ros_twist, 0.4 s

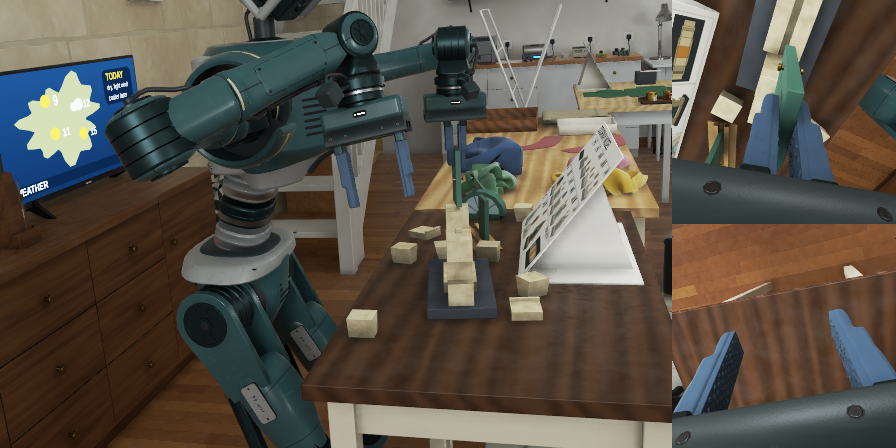R 304 -364 289, 19 -19 -96, -98 -1 -19, 66. L 352 86 248, 0 0 -100, -97 -23 0, 9. Base. Camera 522 -1350 522, -27 93 -26, 96 26 -7

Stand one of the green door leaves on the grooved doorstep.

right_twist: {linear: {x: 0.000, y: 0.000, z: 0.000}, angular: {x: 0.00, y: 0.00, z: 0.00}}
right_gripper: {position: 0.066}
left_twist: {linear: {x: -0.002, y: -0.025, z: -0.005}, angular: {x: 0.01, y: 0.01, z: -0.18}}
left_gripper: {position: 0.000}
cmd_vel: {linear: {x: 0.000, y: 0.000}, angular: {z: 0.000}}
